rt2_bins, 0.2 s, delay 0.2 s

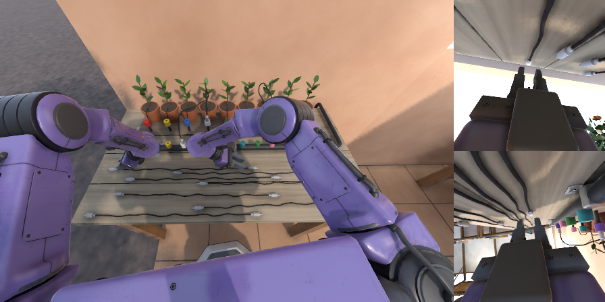R 466 -124 53, -12 -76 -64, 99 -15 -1, 22. L 540 383 53, 11 76 -64, -99 14 0, 22. Base. Camera 122 -11 657, 57 -9 -82, -15 -99 0

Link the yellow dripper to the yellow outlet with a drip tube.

0 128 128 128 128 128 128 195 128 128 128 128 128 128 195 128 128 128
